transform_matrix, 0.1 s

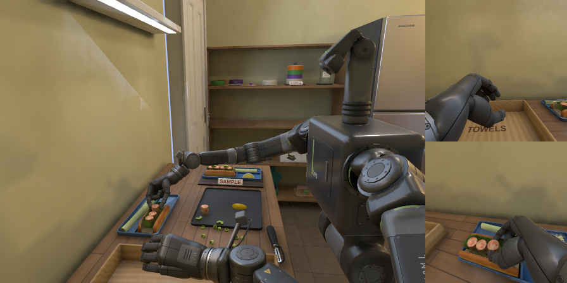R 602 -179 926, 6 70 -71, 100 -8 0, 13, tips 15 27 124, 15 66 125, 7 44 66, -10 42 59, -22 40 53. L 488 181 1003, 58 -58 -57, -79 -22 -58, 29, tips 15 -25 125, 21 -69 126, 4 -69 125, -12 -70 121, -27 -72 109. Base. Camera 334 699 1404, 6 -96 -26, -100 -5 -2
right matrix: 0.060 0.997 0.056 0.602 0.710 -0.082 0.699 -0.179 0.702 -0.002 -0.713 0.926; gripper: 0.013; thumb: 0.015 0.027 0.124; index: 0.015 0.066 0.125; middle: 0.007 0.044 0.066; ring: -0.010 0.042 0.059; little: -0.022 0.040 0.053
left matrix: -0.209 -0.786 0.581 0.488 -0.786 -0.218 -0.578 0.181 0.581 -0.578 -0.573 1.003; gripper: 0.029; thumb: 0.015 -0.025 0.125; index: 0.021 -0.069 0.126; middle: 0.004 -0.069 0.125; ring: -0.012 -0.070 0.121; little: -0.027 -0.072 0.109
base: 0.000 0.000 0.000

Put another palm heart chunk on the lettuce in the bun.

right matrix: 0.060 0.997 0.057 0.603 0.711 -0.083 0.699 -0.175 0.701 -0.001 -0.713 0.924; gripper: 0.000; thumb: 0.015 0.033 0.123; index: 0.016 0.061 0.124; ring: -0.010 0.041 0.060; little: -0.021 0.040 0.053
left matrix: -0.210 -0.786 0.582 0.488 -0.787 -0.217 -0.578 0.182 0.580 -0.579 -0.573 1.003; index: 0.021 -0.069 0.125; middle: 0.004 -0.068 0.125; ring: -0.012 -0.069 0.121
